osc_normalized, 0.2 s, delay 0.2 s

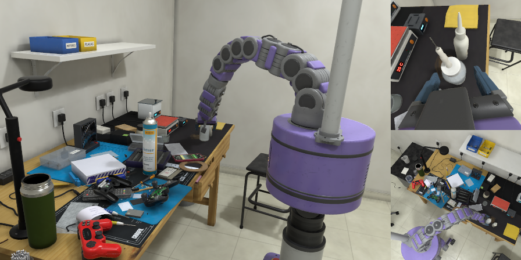R 614 -413 76, 30 -64 -71, -91 -42 0, 84. Base. Camera -49 1228 633, 38 -87 -31, -91 -42 5

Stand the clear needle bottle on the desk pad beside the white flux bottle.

[-0.115, 0.165, 0.185, -0.002, -0.001, 0.002, -0.95, 0.000, 0.000, 0.000]
